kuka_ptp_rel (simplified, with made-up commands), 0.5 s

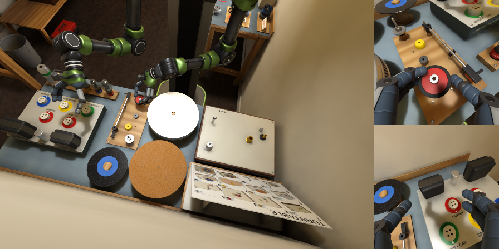R joints 29 6 122 47 -86 77, 589 -387 222, 72 -25 -64, -32 -95 0, 90, tips 0 -54 145, 12 53 146, -12 53 146. L joints -48 -7 113 29 -62 79, 405 -165 75, 64 -35 -68, -58 -80 -13, 47, tips 0 32 145, 12 -25 146, -12 -38 147. Torso joints 612. Base. Camera 862 110 889, -41 0 -91, -19 98 9

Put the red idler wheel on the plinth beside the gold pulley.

R: GRIP(90.0)
L: PTP_REL {A1 6.26, A2 4.10, A3 11.59, A4 -4.76, A5 -12.91, A6 9.55}
L: GRIP(32.1)
L: SET_thumb({thumb_x 0.0, thumb_y 0.9, thumb_z 0.1})
L: SET_index({index_x 0.0, index_y -1.7, index_z -0.1})
L: SET_middle({middle_x 0.0, middle_y 0.2, middle_z -0.2})
